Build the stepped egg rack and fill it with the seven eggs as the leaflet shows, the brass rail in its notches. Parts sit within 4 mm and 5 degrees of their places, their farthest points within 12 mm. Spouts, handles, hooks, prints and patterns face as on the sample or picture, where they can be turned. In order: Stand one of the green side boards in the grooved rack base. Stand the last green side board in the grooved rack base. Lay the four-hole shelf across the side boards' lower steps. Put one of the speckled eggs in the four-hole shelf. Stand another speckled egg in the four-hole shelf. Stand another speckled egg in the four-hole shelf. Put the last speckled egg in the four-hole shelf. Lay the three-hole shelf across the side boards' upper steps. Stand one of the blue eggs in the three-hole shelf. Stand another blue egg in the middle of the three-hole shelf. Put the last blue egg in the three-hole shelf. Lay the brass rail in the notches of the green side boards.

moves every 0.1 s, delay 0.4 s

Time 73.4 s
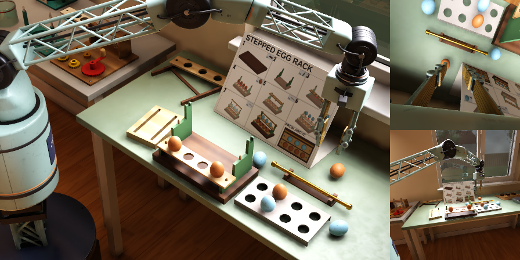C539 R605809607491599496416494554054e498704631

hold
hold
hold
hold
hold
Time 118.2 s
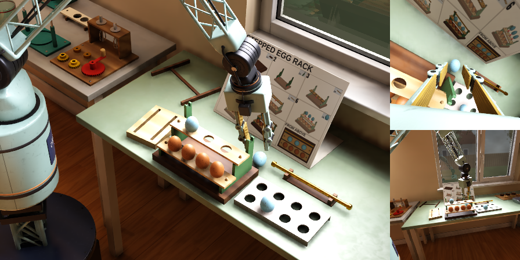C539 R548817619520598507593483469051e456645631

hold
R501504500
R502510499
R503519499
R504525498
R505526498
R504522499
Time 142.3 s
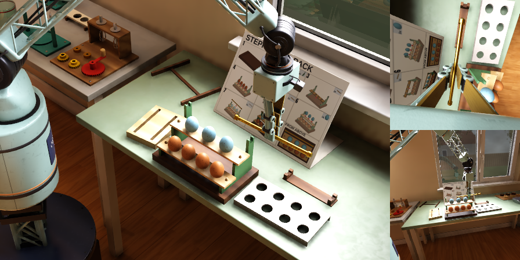C539 R556805618502600499433501426010e464651636

R453482504
R457487504
R467498503
R478506502
R490511500
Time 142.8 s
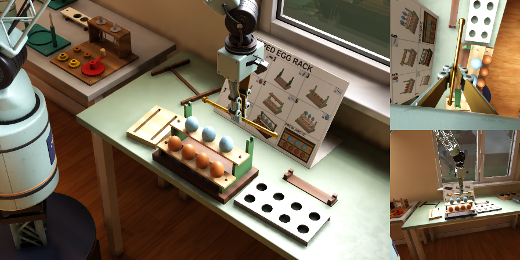C539 R531793625503600500433502426010e443633641

R497509500
R501505500
R501502500
hold
hold
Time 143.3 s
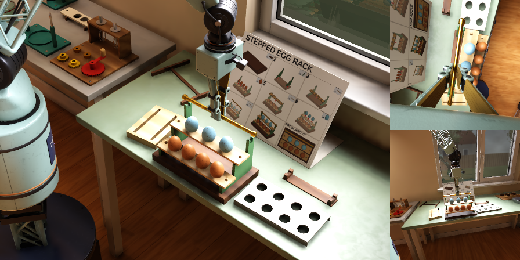C539 R518794627501600500433501426010e434627642

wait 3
R499504500500501500500
R499507500
R500509500
R500507500
R500507500
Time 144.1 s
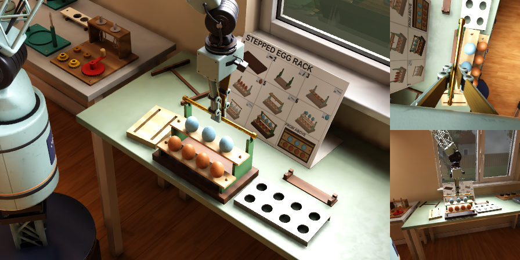C539 R518795627500600500433500426010e435627642

R500507500
R501506500
R500504500
hold
hold
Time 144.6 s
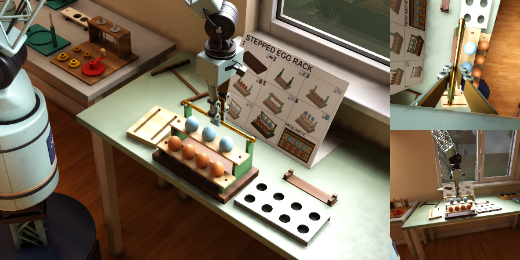C539 R518799627500600500432500427010e438629641

hold
hold
R500502500500500500510
R500502500500500500507
hold
hold
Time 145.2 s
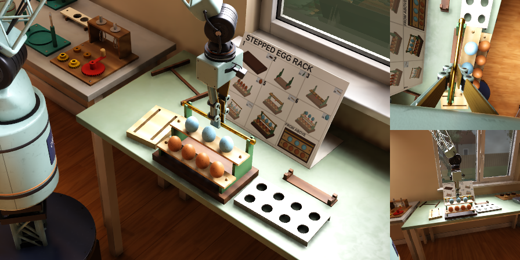C539 R518801627500600500432500426010e438630641

hold
hold
R500495500
R500488500
R500477500
R498468500500500500540
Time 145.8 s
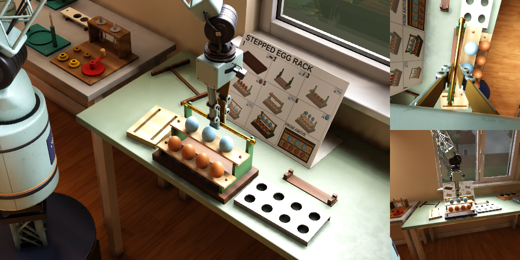C539 R518801627500600500432500426018e439630641

R486462502500500500540
R474462504500500501540
R468465505500500501540
R469470504500500501540
R472478503500500501527
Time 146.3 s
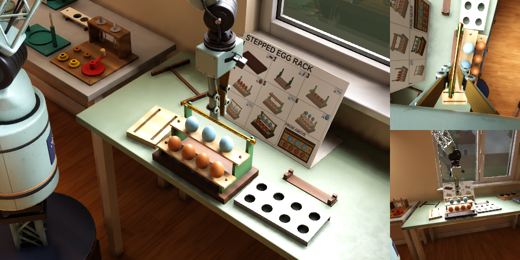C539 R517790627501600500432501426018e433626642

R478483503
R486490502
R492494501
hold
R498499500
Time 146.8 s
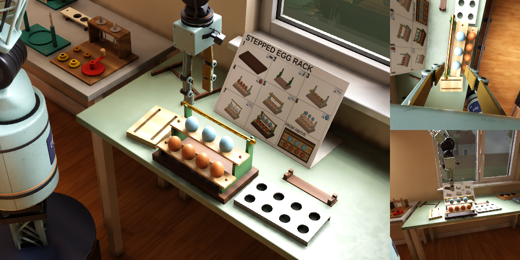C539 R501774630502600499432501427070e411615646

hold
hold
hold
hold
hold
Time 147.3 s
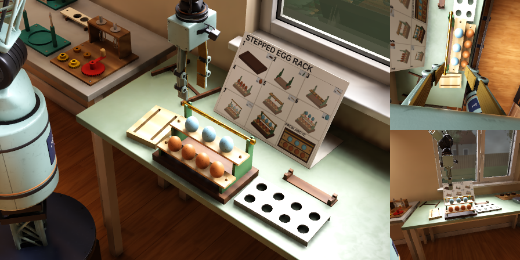C539 R498771630501600500432500427070e406613647

hold
hold
hold
hold
hold
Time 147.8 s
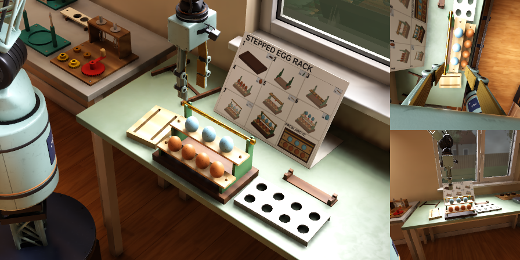C539 R498771630501600500432500427070e407613647

hold
hold
hold
hold
hold
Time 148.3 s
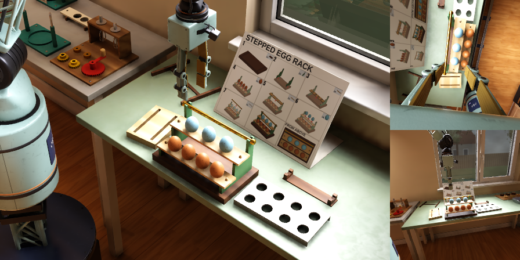C539 R498771630500600500432500427070e407613647

done
